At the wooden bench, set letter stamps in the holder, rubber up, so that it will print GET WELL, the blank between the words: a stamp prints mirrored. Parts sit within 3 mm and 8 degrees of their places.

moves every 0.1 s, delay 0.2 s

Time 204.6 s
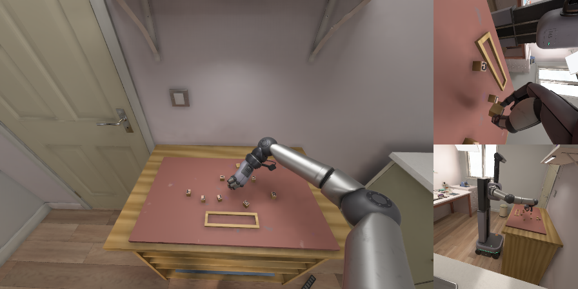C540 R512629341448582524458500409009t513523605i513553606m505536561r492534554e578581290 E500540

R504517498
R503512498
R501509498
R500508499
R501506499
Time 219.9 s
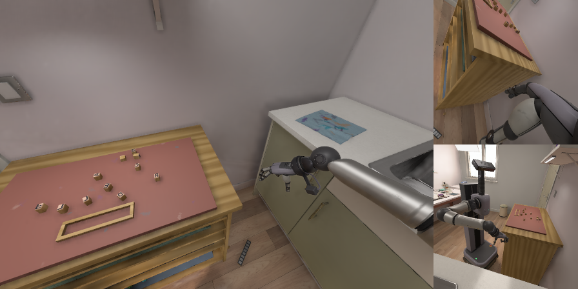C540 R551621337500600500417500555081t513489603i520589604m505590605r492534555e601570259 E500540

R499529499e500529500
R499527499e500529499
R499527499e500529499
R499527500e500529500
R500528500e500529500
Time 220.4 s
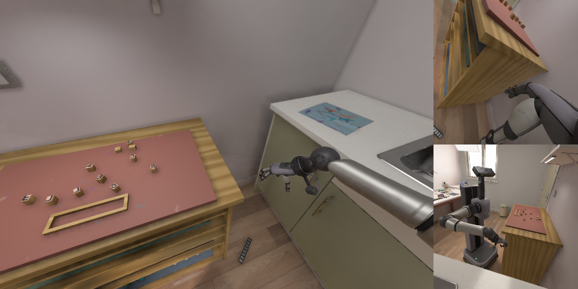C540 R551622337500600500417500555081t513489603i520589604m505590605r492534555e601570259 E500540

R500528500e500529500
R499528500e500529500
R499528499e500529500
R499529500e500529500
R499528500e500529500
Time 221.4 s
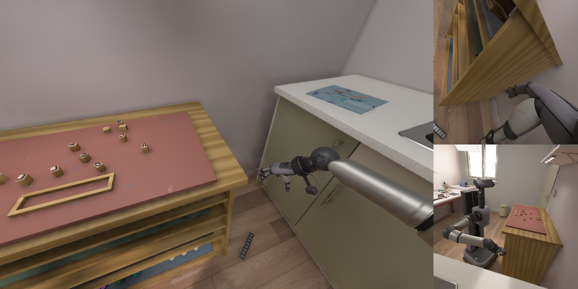C540 R551622337500600500417500555081t513489603i520589604m505590605r492534555e601570259 E500540

R499526500e500529500
R499523500e500528499
R499519499e500525499
R499514499e500518500
R499509499e500511500
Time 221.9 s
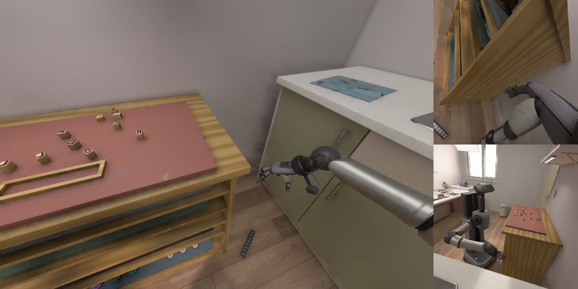C540 R551621337500600500417500555081t513489603i520589604m505590605r492534555e601570259 E500540

hold
hold
R500500500
hold
hold
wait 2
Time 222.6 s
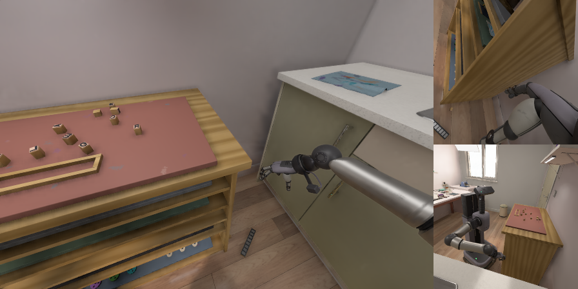C540 R551620337500600500417500555081t513489603i520589604m505590605r492534555e601571259 E500540

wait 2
R499501500
R499504500e500505500
R499509500e500510500
R499514500e500515500
R499518500e500519500
R499522499e500524500
R500527499e500528500
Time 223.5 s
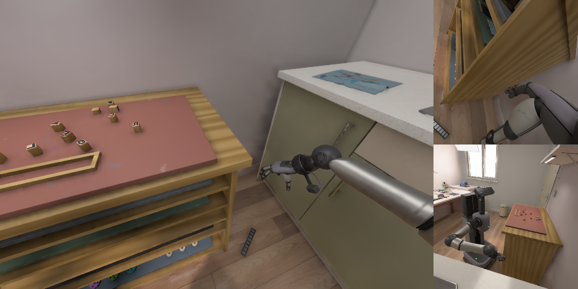C540 R551620337500600500417500555081t513489603i520589604m505590605r492534555e601571259 E500540

R500531499e500530500
R500535500e500531500
R499534500e500531500
R499532500e500530500
R499529500e500529500
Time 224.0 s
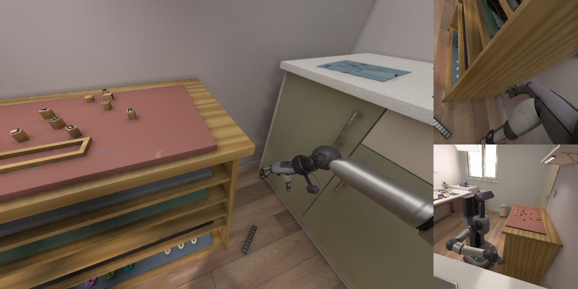C540 R551621337500600500417500555081t513489603i520589604m505590605r492534555e601571259 E500540

R499528500e500529500
R499528500e500529500
R500528500e500529500
R500528500e500529500
R500528500e500529500
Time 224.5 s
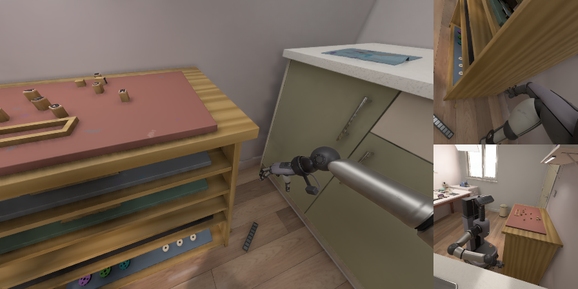C540 R551622337500600500417500555081t513489603i520589604m505590605r492534555e601571259 E500540

R499527499e500529500
R499527499e500529500
R499528499e500529500
R500529500e500529500
R500529500e500529500
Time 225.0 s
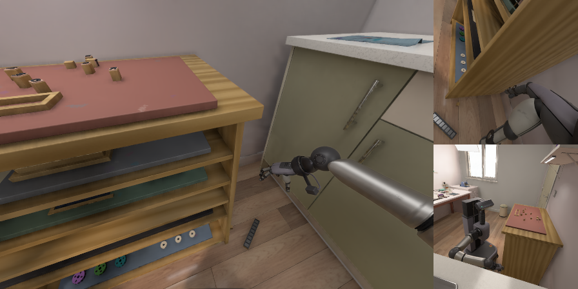C540 R551621337500600500417500555081t513489603i520589604m505590605r492534555e601571259 E500540

R500529500e500529500
R499528500e500529500
R499527500e500529500
R499528500e500529500
R500527500e500529500
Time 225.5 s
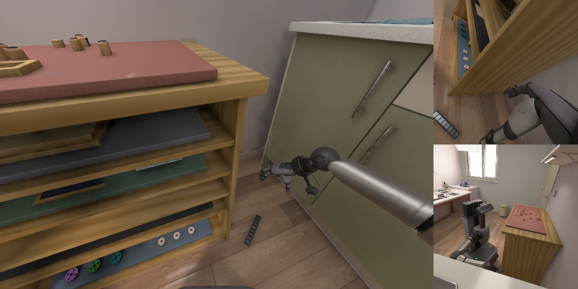C540 R551622337500600500417500555081t513489603i520589604m505590605r492534555e601571259 E500540

R500528500e500529500
R500528500e500529500
R500528499e500529500
R499528499e500528500
R499526500e500527500
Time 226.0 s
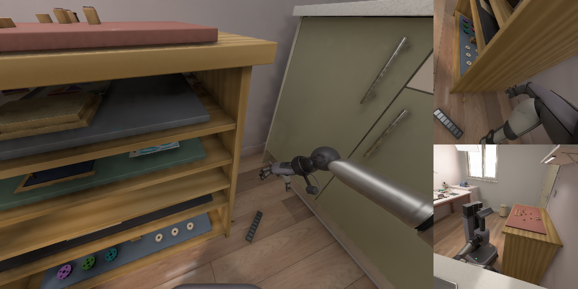C540 R551621337500600500417500555081t513489603i520589604m505590605r492534555e601571259 E500540

R499525500e500527500
R500522500e500527500
R500518500e500524499
R500513500e500518500
R500508500
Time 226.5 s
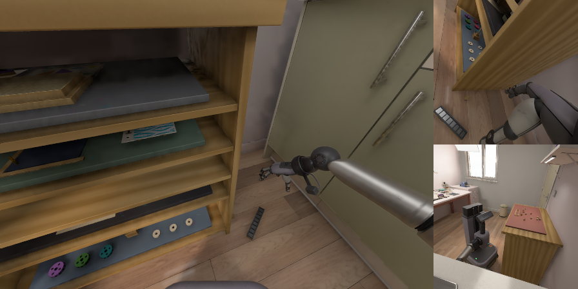C540 R551621337500600500417500555081t513489603i520589604m505590605r492534555e601571259 E500540

hold
hold
hold
hold
hold
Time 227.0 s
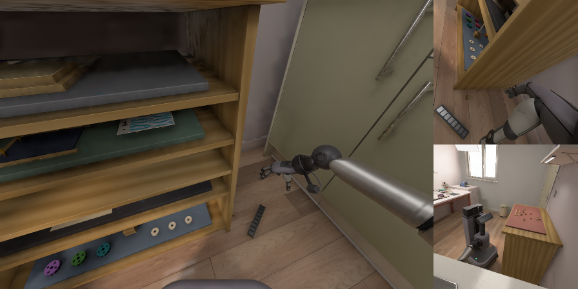C540 R551620337500600500417500555081t513489603i520589604m505590605r492534555e601571259 E500540

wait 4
R499508500
R498519499
R497534499
R497547499
R497558499
R496566499
